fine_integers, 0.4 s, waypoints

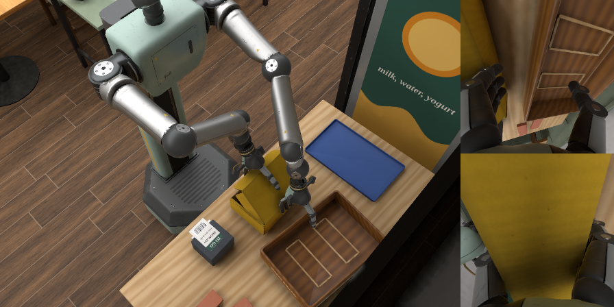R 552 -1 140, 55 0 -84, -84 -1 -55, 122, tips 0 -69 147, 23 80 143, 0 71 147, -23 80 143. L 728 -2 104, 28 -17 -95, 96 1 28, 110, tips 0 64 145, 23 -63 147, 0 -63 146, -23 -64 146. Base. Camera 1069 -595 1646, -40 34 -85, 71 70 -5
55177,-69,13983,-19054,18792,-5649,12193,0,-6888,14715,2303,8013,14323,0,7075,14714,-2303,8044,14324,72755,-156,10386,20095,19747,1082,10984,0,6431,14508,2303,-6303,14651,0,-6323,14642,-2303,-6357,14626,0,0,0

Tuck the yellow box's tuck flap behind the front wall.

52220,-217,15179,-19211,18907,-5453,11927,0,-6872,14698,2303,6955,14727,0,6867,14761,-2303,6969,14720,72087,-286,9749,20099,19748,1073,11778,0,6433,14507,2303,-7437,14268,0,-7126,14453,-2303,-6543,14633,-21,-4,0
